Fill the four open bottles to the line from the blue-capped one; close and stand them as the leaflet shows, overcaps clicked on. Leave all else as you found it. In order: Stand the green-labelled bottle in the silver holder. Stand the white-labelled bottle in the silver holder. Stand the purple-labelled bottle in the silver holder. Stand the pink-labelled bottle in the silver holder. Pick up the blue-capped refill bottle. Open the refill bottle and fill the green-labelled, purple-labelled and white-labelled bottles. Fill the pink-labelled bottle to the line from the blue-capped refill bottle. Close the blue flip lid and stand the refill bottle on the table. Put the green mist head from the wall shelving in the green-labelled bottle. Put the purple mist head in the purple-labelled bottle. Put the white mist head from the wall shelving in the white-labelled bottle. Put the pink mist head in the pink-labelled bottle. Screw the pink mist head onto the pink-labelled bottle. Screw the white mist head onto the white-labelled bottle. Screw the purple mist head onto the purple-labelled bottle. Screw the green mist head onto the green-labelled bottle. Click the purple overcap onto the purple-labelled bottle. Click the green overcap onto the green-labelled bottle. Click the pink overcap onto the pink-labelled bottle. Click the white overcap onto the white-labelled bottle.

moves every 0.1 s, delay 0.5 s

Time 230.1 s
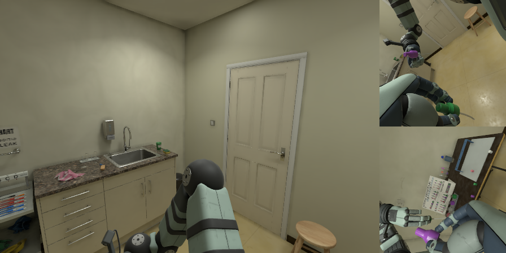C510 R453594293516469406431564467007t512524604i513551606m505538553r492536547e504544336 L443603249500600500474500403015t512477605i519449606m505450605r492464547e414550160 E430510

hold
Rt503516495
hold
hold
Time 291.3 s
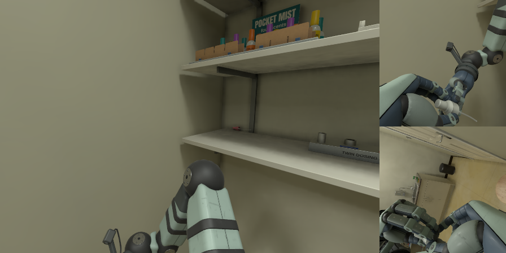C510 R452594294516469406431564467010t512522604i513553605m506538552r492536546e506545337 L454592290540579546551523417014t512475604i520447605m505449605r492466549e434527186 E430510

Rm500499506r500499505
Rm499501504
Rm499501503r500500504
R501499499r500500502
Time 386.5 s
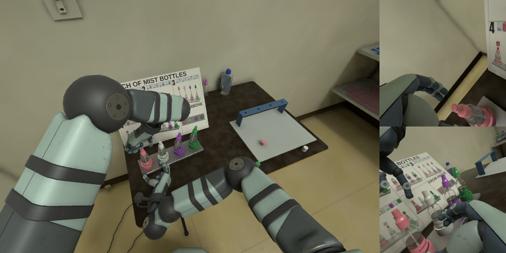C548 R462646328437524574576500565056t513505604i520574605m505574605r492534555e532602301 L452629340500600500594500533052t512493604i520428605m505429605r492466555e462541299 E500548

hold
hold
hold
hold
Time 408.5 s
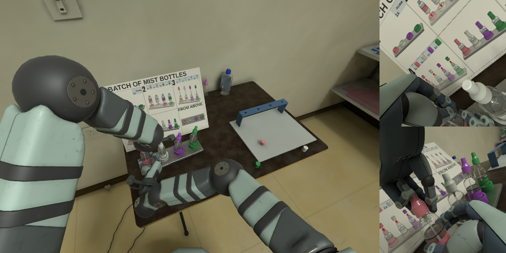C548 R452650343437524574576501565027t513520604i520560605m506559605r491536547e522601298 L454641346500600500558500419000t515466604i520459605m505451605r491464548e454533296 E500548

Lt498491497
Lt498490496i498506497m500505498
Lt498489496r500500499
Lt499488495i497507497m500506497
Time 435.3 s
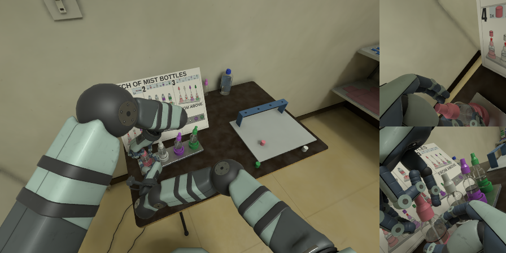C548 R452650342437524574576500565026t513519604i520558605m505559605r492537546e522601298 L451638340500600500594500533036t513485605i520436606m506436606r492466555e464546301 E500548

hold
hold
L502499499
L504499499
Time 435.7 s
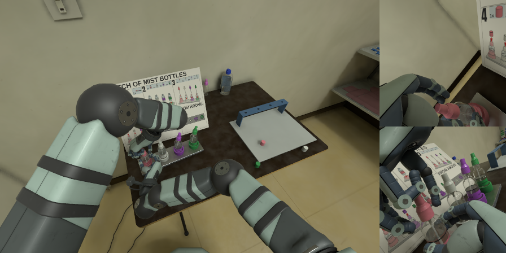C548 R452650342437524574576500565026t513519604i520558605m505559605r492537546e522601298 L451638340500600500594500533036t513485605i520436606m506436606r492466555e464546301 E500548

hold
hold
hold
hold
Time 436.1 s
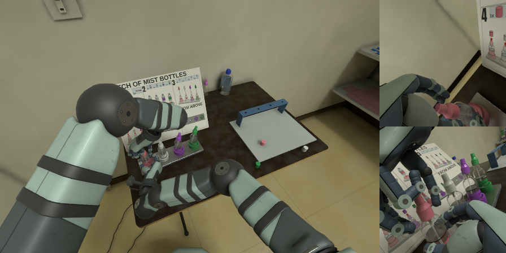C548 R452650342437524574576500565026t513519604i520558605m505559605r492537546e522601298 L451638340500600500594500533036t513485605i520436606m506436606r492466555e464546301 E500548

hold
Lt500498500i500503500m500503500
Lt500494500i500506500m500506500
Li500506500
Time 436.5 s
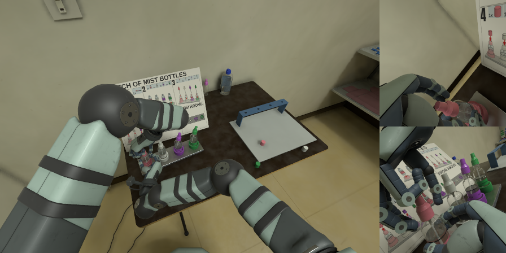C548 R452650342437524574576500565026t513519604i520558605m505559605r492537546e522601298 L452638340500600500594500533036t513485605i520436606m506436606r492466555e464546301 E500548

Lt500495500i500506500m500506500
Lt500496500i500506500m500506500
Lt500495500i500506500m500506500
Lt500495500i500507500m500506500
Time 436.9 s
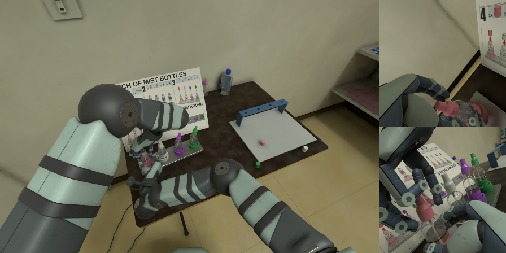C548 R452650342437524574576500565026t513519604i520558605m505559605r492537546e522601298 L452638340500600500594500533036t513485605i520437606m506437606r492466555e464546301 E500548

L501499499t500495500i500501500m500506500
Lt500495498i499504498m499503498
Lt501486495i498508497m499506496r500500498
Lt501482494i498511496m499508495
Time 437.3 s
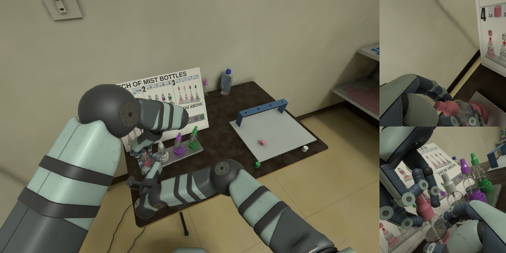C548 R452650342437524574576500565026t513519604i520558605m505559605r492537546e522601298 L452638340500600500594500533022t513479605i520445606m506444606r492466555e464546301 E500548

Lr500500498
L500499499500503500500r500500498
L500499499500520500500t502484495r500500498
L500498499500539500500r500500498
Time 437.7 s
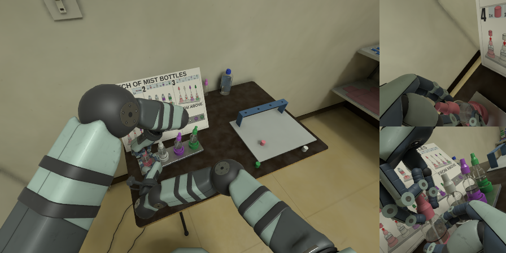C548 R452650342437524574576500565026t513519604i520558605m505559605r492537546e522601298 L452638340500600500594500533016t513476605i520447606m506448606r492466555e464546301 E500548

L500498498500547500500
L500498499500549500500t501483494i499511497m500508497r500500498
L501499499500549500500t501481493i499511496r500500498
L501499500500549500500t501480493i498512496m500509496r500500498
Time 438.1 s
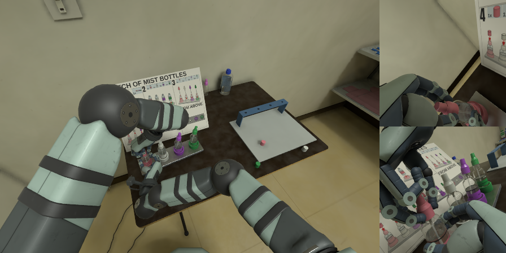C548 R452650342437524574576500565026t513519604i520558605m505559605r492537546e522601298 L452638340500600500596500528014t513475604i520448605m505449605r492466552e464544300 E500548

L501498500501549501500m500510496r500499498
L500498499501549501500t502479492i497513495m500511495
L500499499500548500500
L500499499500549501500t501484495i498510497m499508497r500499499
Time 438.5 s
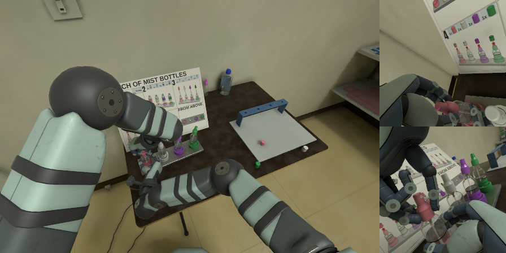C548 R452650342437524574576500565026t514519604i520558605m505559605r492537546e522601298 L452638340501600499595499468014t513475604i520448606m505449605r492466551e461535296 E500548

L500499499500549501500t501481493i498512496m499509496
L500499499501549501500t501483494i498511496m499508496
R501499499 L501499499500490500500t501481493i498512496m500509496
hold
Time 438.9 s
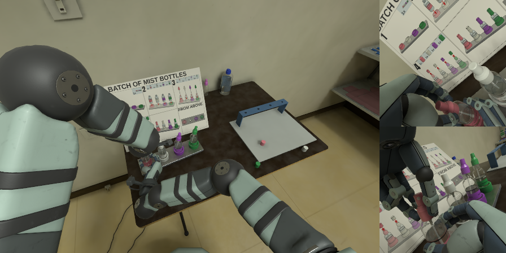C548 R452650342437524574576500565026t514519604i520558605m505559605r492537546e522601298 L452638340499600499540500408014t513475604i520448606m506449605r492465548e448526292 E500548

hold
hold
hold
Lt503484495i498510497m499508497
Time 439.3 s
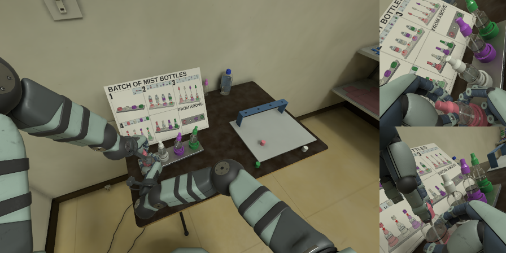C548 R452650342437524574576500565026t513519604i520558605m505559605r492537546e522601298 L452638340499600501479500402014t513475604i520448606m505449605r492464547e431526290 E500548

hold
L502499499500502500500m499508496
L501499499500515500500i498510496
L499500499500531499500
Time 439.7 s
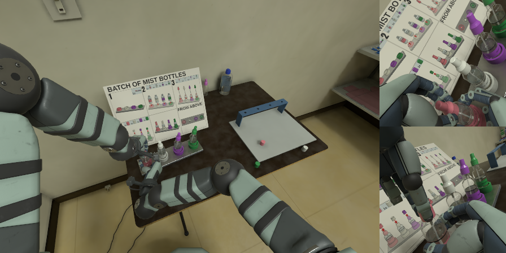C548 R452650342437524574576500565026t513519604i520558605m505559605r492537546e522601298 L452638340499600500505500400014t511475604i520448606m506448605r492464547e439526291 E500548

L499500499500540499500t503482494m500508497
L499500499500542500500t502480493i498512496m500509497
L501499499500542501500t502478492i498513495m500510496
L502499499500541501500t502477491i498514495
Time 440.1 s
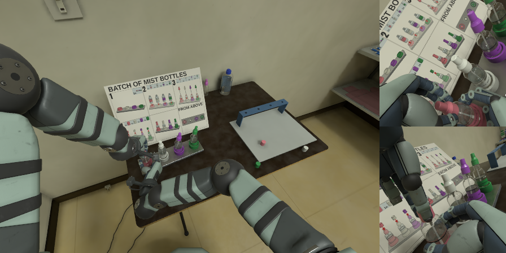C548 R452650342437524574576500565026t513519604i520558605m505559605r492537546e522601298 L452638340499600499502499400014t512475604i520448606m505449605r492464547e436526291 E500548

L502499498500531500500t501477491
L501499499500495500500t499477491
hold
hold
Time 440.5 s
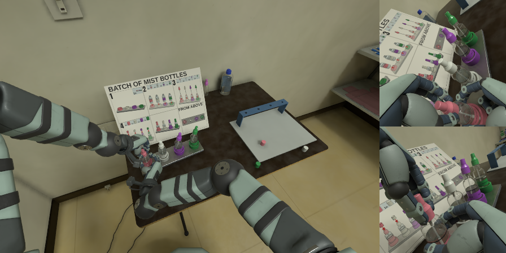C548 R452650342437524574576500565026t513519604i520558605m505559605r492537546e523601298 L453638340500600500454500411014t514475604i520448606m505449605r492464547e424528290 E500548

hold
hold
hold
Lt498485495i498511496m500507497
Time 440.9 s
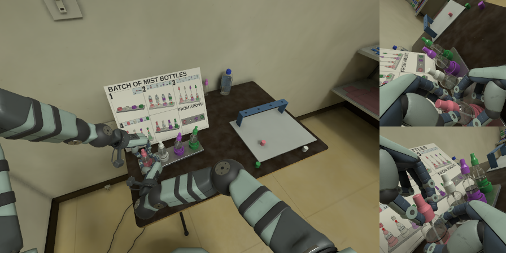C548 R452650341437524574576500565026t513519604i520558605m505559605r492537546e523601298 L453638340500600500428500430013t516474604i520448606m505450605r492464547e420531290 E500548

hold
R501499499
Lt499483494
Lt499481493i498512496m500508496
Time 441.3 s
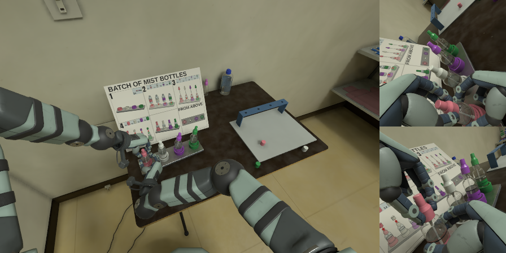C548 R452650342437524574576500565026t513519604i520558605m505559605r492537546e523601298 L453638340499600500433500426013t514474604i520448606m505449605r492464547e420530290 E500548

Lt499480492i498513495
Lt499478491i498514494m500510495
hold
Li498514495
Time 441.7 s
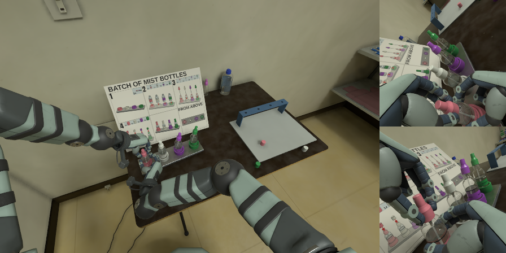C548 R452650342437524574576500565026t513519604i520558605m505559605r492537546e523601298 L453638340499600500433500426014t513475604i520448606m505449605r492464547e420530290 E500548

hold
hold
hold
hold
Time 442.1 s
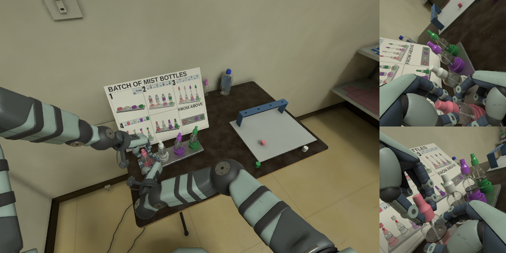C548 R452650342437524574576500565026t513519604i520558605m505559605r492537546e523601298 L453638340499600500433500426014t513475604i519448606m505449605r492464547e420530290 E500548

hold
hold
hold
hold
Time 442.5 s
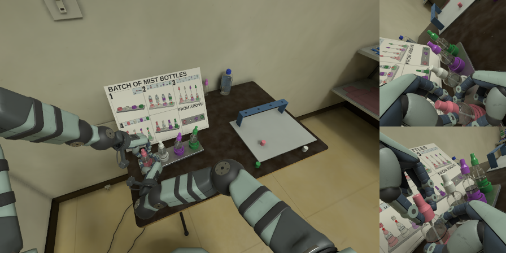C548 R452650342437524574576500565026t513519604i520558605m505559605r492537546e523601298 L453638340499600500433500426013t513475604i520448606m505449605r492464547e420530290 E500548

hold
hold
hold
hold
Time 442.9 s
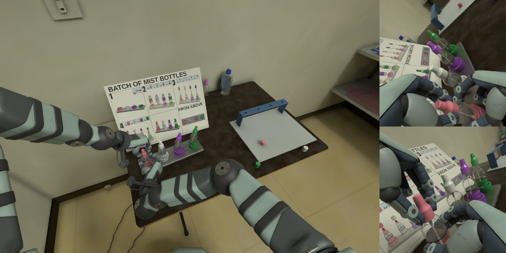C548 R452650342437524574576500565026t513519604i520558605m505559605r492537546e523601298 L453638340499600500433500426013t513475604i520448606m505449605r492464547e420530290 E500548

hold
hold
hold
hold
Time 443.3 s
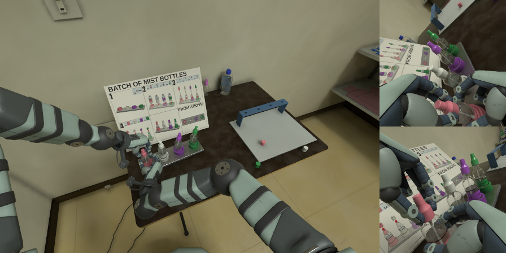C548 R452650342437524574576500565026t513519604i520558605m505559605r492537546e523601298 L453638340499600500433500426013t513475604i520448606m505449605r492464547e420530290 E500548

hold
hold
hold
Lt498478492
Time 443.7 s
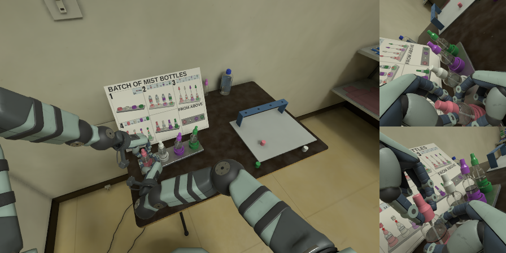C548 R452650342437524574576500565026t513519604i520558605m505559605r492537546e523601298 L453638340499600500433500426013t513475604i520448606m505449605r492464547e420530290 E500548

hold
hold
hold
hold
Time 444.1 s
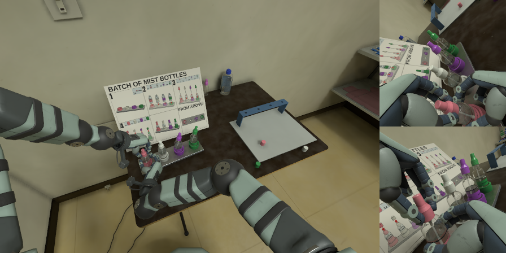C548 R452650342437524574576500565026t513519604i520558605m505559605r492537546e523601298 L453638340499600500433500426013t513475604i520448606m505449605r492464547e420530290 E500548

hold
hold
hold
hold
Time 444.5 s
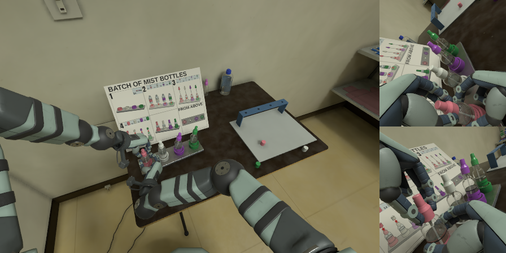C548 R452650342437524574576500565026t513519604i520558605m505559605r492537546e523601298 L453638340499600500433500426014t513475604i520448606m505449605r492464547e420530290 E500548

hold
hold
hold
hold
